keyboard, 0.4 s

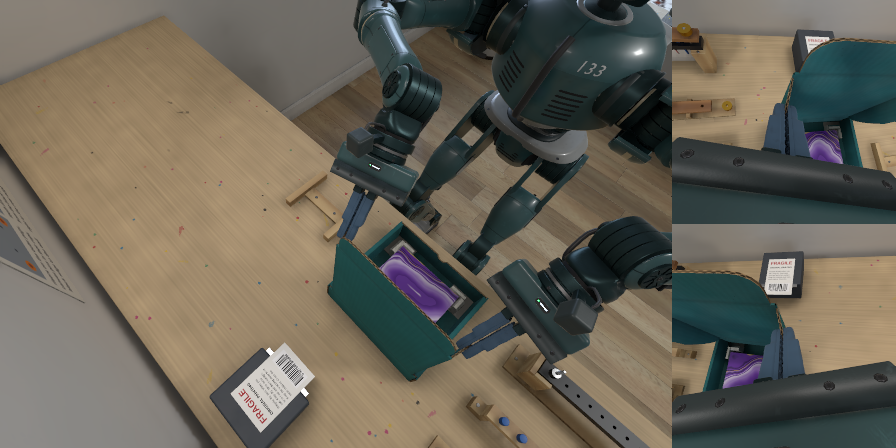R 42 466 241, -35 71 -61, -87 -1 49, 2. L 200 471 80, -63 70 -34, -48 0 88, 2. Base. Camera 710, 5 88 48, 100 -5 0

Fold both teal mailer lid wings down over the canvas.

R> d8 r1 s6 e19 x2 L> a7 w9 q19 x2
